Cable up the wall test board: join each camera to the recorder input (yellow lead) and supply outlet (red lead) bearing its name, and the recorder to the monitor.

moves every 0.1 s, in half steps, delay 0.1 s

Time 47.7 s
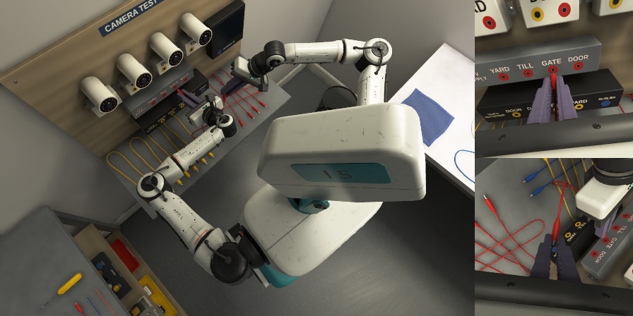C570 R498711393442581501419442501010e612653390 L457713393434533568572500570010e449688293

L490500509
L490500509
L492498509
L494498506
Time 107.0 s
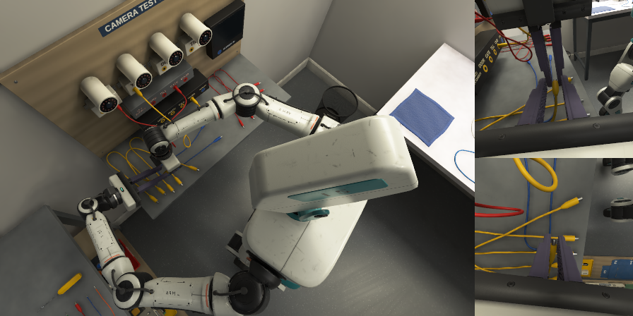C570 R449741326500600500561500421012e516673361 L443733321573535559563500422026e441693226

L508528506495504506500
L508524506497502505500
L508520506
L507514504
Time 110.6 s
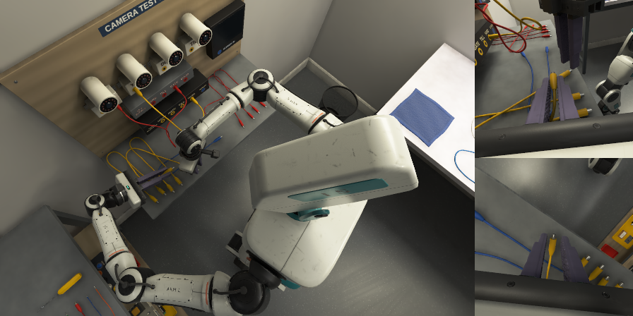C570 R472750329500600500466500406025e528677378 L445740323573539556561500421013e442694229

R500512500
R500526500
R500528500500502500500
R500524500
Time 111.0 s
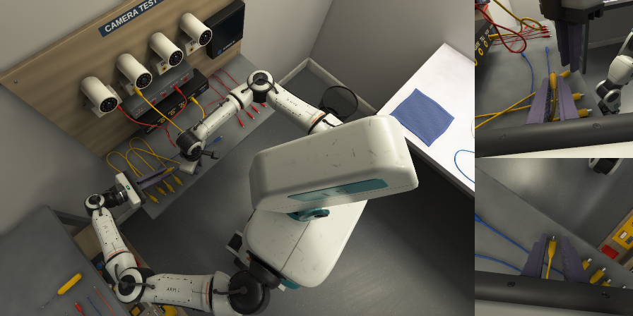C570 R472753329500600500466500406025e528679378 L445740323573539556561500421013e442694229

R500520500
R500516500
R500510500
R500504500500500500474
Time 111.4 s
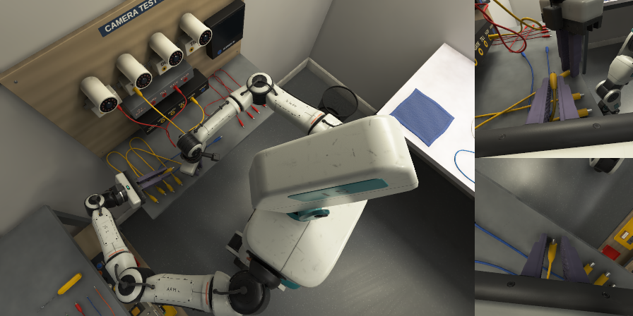C570 R472757329500600500465500406025e528681378 L445740323573539556561500421013e442694229

hold
hold
hold
hold
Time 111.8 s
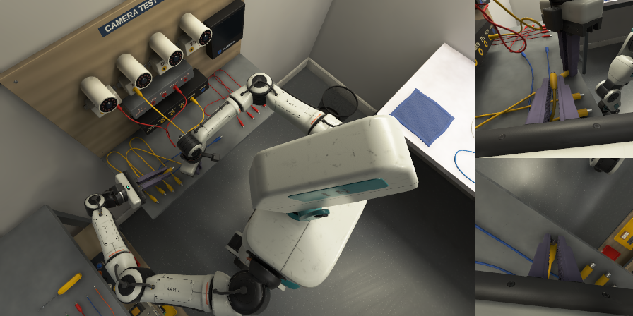C570 R472757329500600500465500406013e528681378 L445740323573539556561500421013e442694229

hold
R500496500 L502498499
R502478501 L510484497506496500500
R506458505500494500500 L517466495515490502500
R519448515500478500500 L531444491526482503500
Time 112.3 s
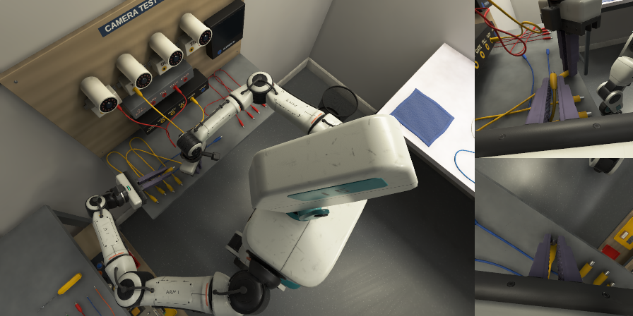C570 R472754330500600500466500406012e529680378 L447738323572538559563503422013e441694226

R535446527500462500500 L540426488532476503500
R551448543500450500500e548464546 L544424486529474499500
R561448555500442500500 L545428490524472497500
R566446564499440498500 L554436498520472492500
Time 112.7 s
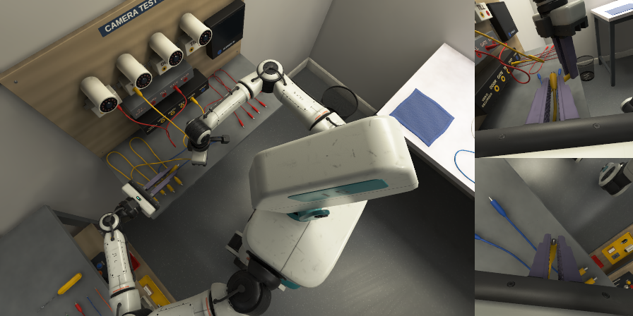C570 R480742337499600500496500400012e535674385 L455723320558524577576518437013e445693203

R567446567501440498500 L562448506517474488500
R567446569501440498500 L567474521508474485500e519502467
R568446571501440498500 L569502535499476482500e508508491
R567446569500440500500 L564528545492478481500e496514516
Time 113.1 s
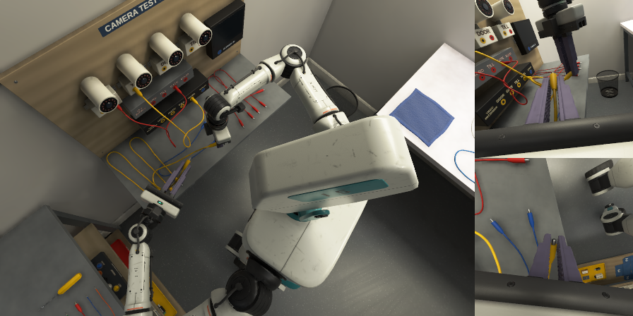C570 R495730351500600500541500409012e553668396 L468715323543513590588515456013e451693189

R565448568500438500500 L557546549485478484500
R554452561501438498500 L551556551480480489500
R543460552501440498500 L545560551477482494500
R532468542499440498500 L533560553475480501500
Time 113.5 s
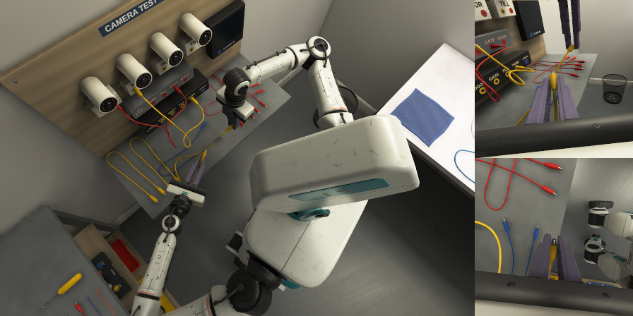C570 R508719365500600500577500436012e571665401 L481725334530520593595501469013e448695197

R524472537500438500500 L519554555476474505500
R516476533500438500500 L491542559482460503500
R513478527500442500500e519494500 L464526561490446501500
R510482520500452500500e515492500 L449514560494440502500
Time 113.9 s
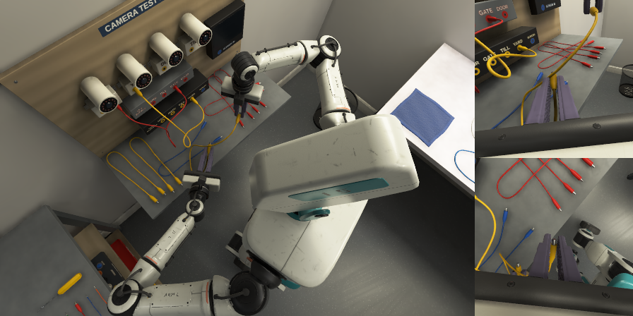C570 R513714372500600499596500472012e579665402 L484734345512532594599499488013e440688220

R509488516502464499500e513492500 L444508557499438502500
R505494509500480500500e506498500 L442506556501436502500
R501498504500494500500 L441506554500436500500
L439504554500440500500
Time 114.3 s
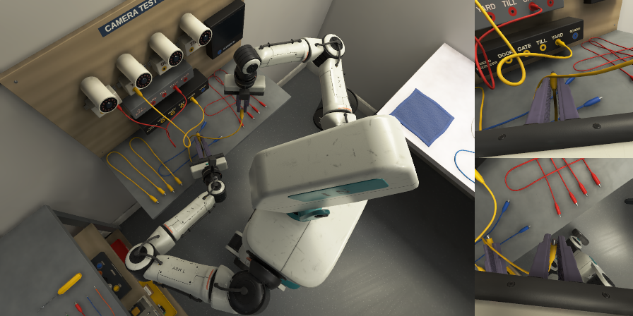C570 R515711375500600500600500499012e582663402 L472737359464535587593501538013e444697243

L438504557502444499500
L438502557502458499500
L438502557500476500500
R499500498 L444502549500490500500
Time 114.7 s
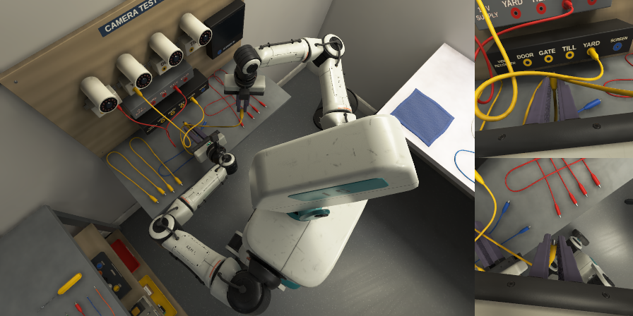C570 R515711376500600500600500498012e582663402 L459737372436534569574500568013e456704264

L459500536
L474500518
hold
hold
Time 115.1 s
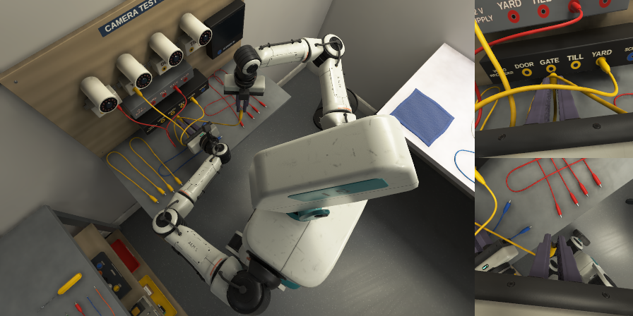C570 R514711375499600500600501498012e582663402 L453738378435534568572500569013e459703268

hold
L486500502498498499500
L479500506
L480500508
L480502510500498500500
